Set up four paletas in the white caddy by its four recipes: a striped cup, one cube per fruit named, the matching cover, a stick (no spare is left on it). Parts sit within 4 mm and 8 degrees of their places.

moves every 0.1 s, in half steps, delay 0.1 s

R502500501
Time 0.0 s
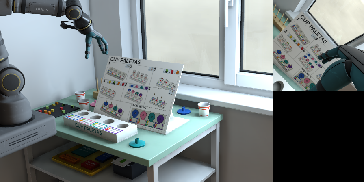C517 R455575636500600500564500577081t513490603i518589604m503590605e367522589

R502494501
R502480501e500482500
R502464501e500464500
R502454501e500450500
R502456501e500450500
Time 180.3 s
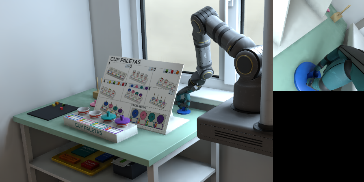C517 R546653683500600500421500561009t513525605i513555605m505537562e562546621

Rt500506498i501494498m500500499
Rm500500497
hold
Ri500496499m500500497
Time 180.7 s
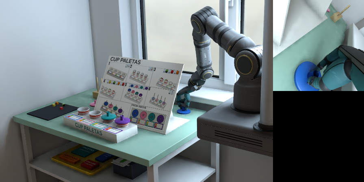C517 R546653683500600500421500561004t513528604i513551605m505537561e562546621

Rm500500497
hold
hold
R500472493
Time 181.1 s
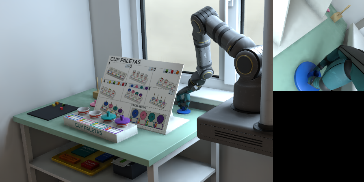C517 R546653683500600500421500561004t513528604i513552605m505537557e562546621

R498442485
R499414467
R499404452
R498402442
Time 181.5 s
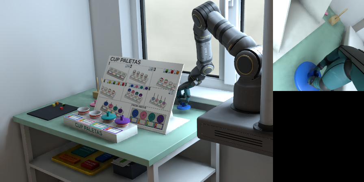C517 R546645681500600501421500561004t513528604i513552605m505537557e563539616

R497408440
R499424445
R500440455
R498464473
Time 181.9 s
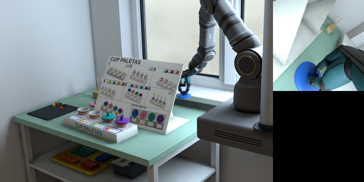C517 R546628671500600501421499562004t513528604i513552605m505537557e568525603

hold
hold
hold
hold
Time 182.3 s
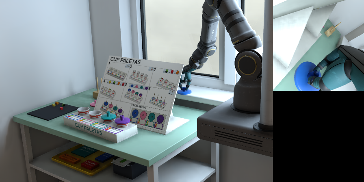C517 R546624667500600500421500562004t513528604i513552605m505537557e571521599

B499502497
B498507491
B497512484
B496517478
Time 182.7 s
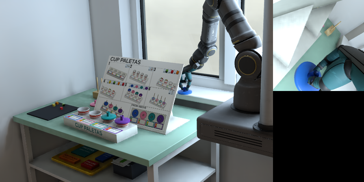C517 R547624667500600500422500562004t513528604i513552605m505537557e571521598

B495522471
B493527465
B492531459
B492536453
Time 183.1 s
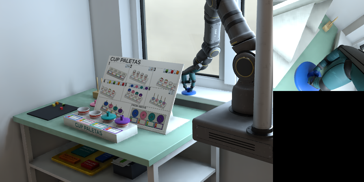C517 R551624663500600500427500569004t513528604i513552605m505537557e570521593

B491540447
B490544442
B489548437
B489551433
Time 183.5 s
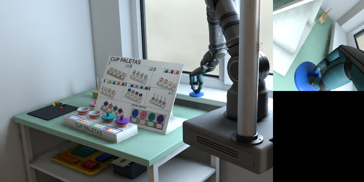C517 R559624655500600500439500579004t513528604i513552605m505537557e567521583

B489554429
B488557425
B488560422
B487562420
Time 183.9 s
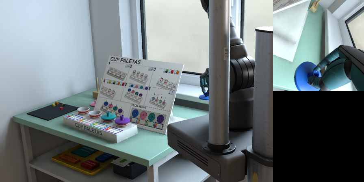C517 R568624643500600500456500590004t513528604i513552605m505537557e560521571

B487563417
B487564415
B487566414
B487567414
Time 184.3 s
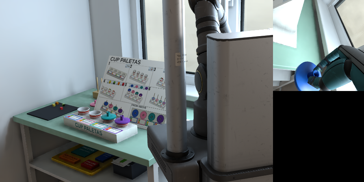C517 R574624628500600500476500597004t513528604i513552605m505537557e549521558

B487566413
Rt502504499 B487566413
B487565414
B488564416
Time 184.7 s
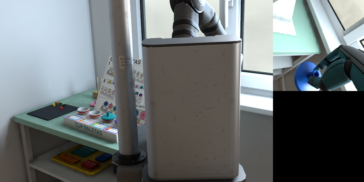C517 R576624610500600500502500600004t513528604i513552605m505537557e535521548

B488563418
R501500502 B488561421
B488559424
B488556427
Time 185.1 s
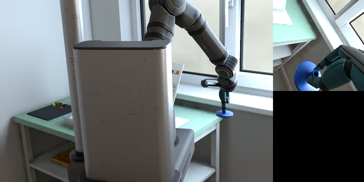C517 R574624590500600500529500596004t514528604i513552605m505537557e520521542

B488553430
Rt499504499 B489549434
B490546439
B491543445
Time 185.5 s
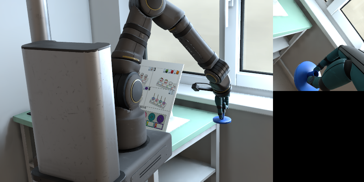C517 R569624576500600500549500587004t514528604i513552605m505537557e505521540

B491539450
B492534455
B493529461
B494524468
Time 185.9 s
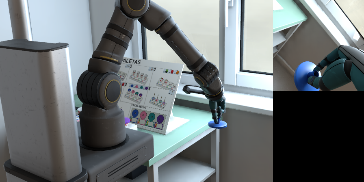C517 R563624567500600500561500579004t513528604i513552605m505537557e495521541

B495519474
B496515480
B498510487
B499505494
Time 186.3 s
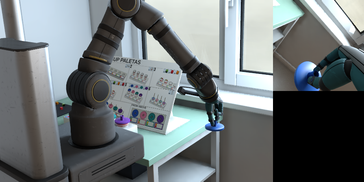C517 R559624562500600500568500574004t513528604i513552605m505537557e490521542

hold
hold
hold
hold
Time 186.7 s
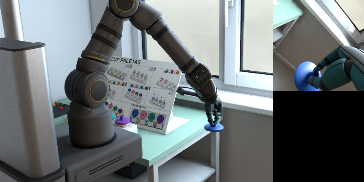C517 R559624561500600500568500573004t513528604i513552605m505537557e489521542

B500501500
B500505500
B500513501
B500521503
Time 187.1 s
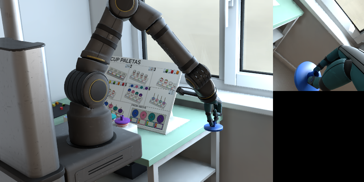C517 R559624562500600500568500573004t513528604i513552605m505537557e488521543

B500529504
B500537504
B499544504
B499550505
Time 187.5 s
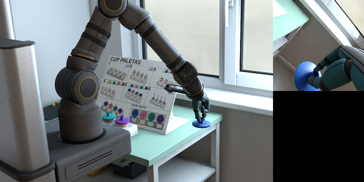C517 R548624573500600500568500574004t513528604i513552605m505537557e480521551

B499556506
B500561507
B500565507
B499568507
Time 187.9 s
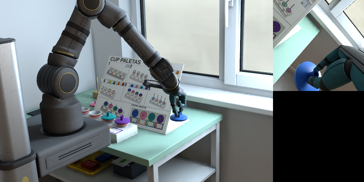C517 R529624591500600500566500575004t513528604i513552605m505537557e462521568

B499571508
B499573508
B499573508
B499572508
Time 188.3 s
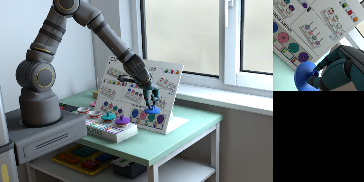C517 R505624614500600500564500576004t513528604i513552605m505537557e439521589

B500571508
B500568507
B499565507
B499561506
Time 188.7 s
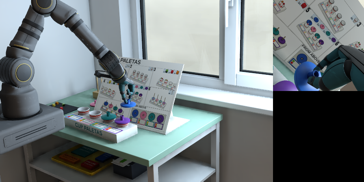C517 R481624636500600500563500578004t513528604i513552605m505537557e416521610

B500556506
B500550505
B499543505
B499536504
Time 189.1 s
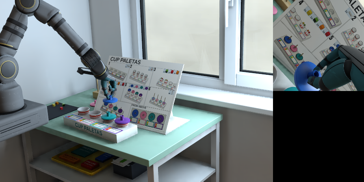C517 R462624653500600500561500579004t513528604i513552605m505537557e396521626

B500529503
B500522502
B500513502
hold
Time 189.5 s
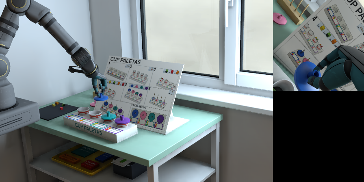C517 R453624661500600500561500579004t513528604i513552605m505537557e386521634

hold
hold
hold
R496500502
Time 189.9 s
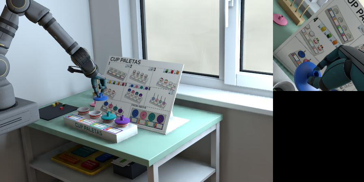C517 R453624661500600500561500580004t513528604i513552605m505537557e385521635

R474502512500496500500
R445506524500492500500
R415510536500488500500
R405514542500486500500
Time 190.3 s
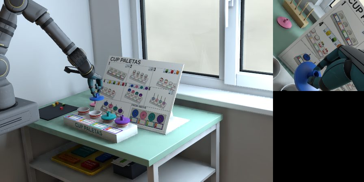C517 R447625663500600500558500581004t513528604i513552605m505537557e383520634

R415522536499486502500
R435526528499488502500
R464520515
R484510506
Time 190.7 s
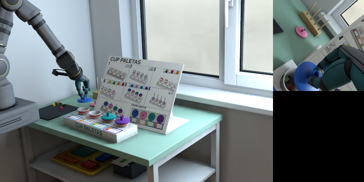C517 R432628669500600500552500586004t513528604i513552605m505537557e378517633

hold
hold
hold
R500516500
R500532500
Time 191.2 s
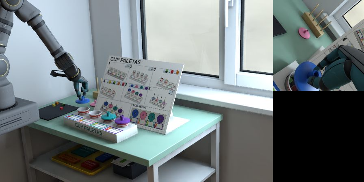C517 R431629670500600500551500586004t513528604i513552605m505537557e378518634

R500544500
R503544499
R502538501
R502530501
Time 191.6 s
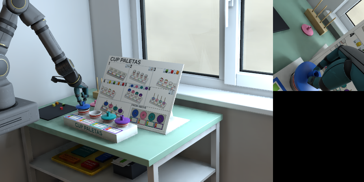C517 R431636670500600500551500586004t513528604i513552605m505537557e381521639

R500518500
hold
hold
hold
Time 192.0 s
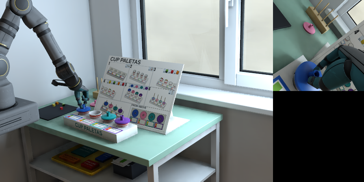C517 R431639670500600500551500586004t513528604i513551605m505537557e383524642

Rt500502500i500498500
Rt501500500i500499500
Rt500499500i500501500
Rt500498500i500502500
Rt500498500i500503500
Rt500497500i500503500
Rt500496500i500503500m500500502
Rm500499503
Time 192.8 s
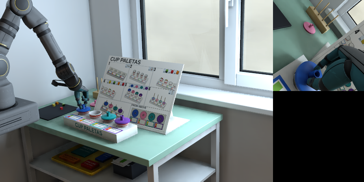C517 R431640670500600500551500586009t513524604i513555605m505537557e383524642

Rt500497500i500502500m500500504
Rm500499503
Rm500500502
Rm500500502
hold
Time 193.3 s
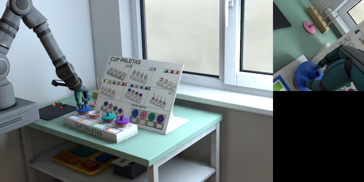C517 R431640670500600500551500586013t512521604i513558605m505536562e383524642

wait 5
R500470504t500498500i499501500
R500448514500502500500
R502454546501506498500i500501500
R505482581500510500500
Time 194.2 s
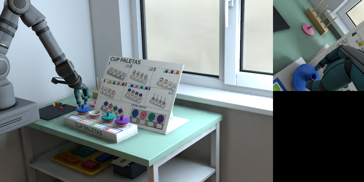C517 R431637670500600500551500586014t512520604i513558605m505536562e381521639

R510504608500512500500
R515510618500512500500
R517510619502512501500
R518508621502512501500
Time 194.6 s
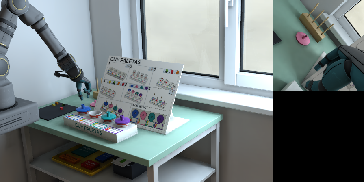C517 R432634687500600500557500582016t512519604i513559605m505536562e379523644

R520510622501512498500
R521510620501512498500
R522512615501510498500
R522512607503510499500e576556503
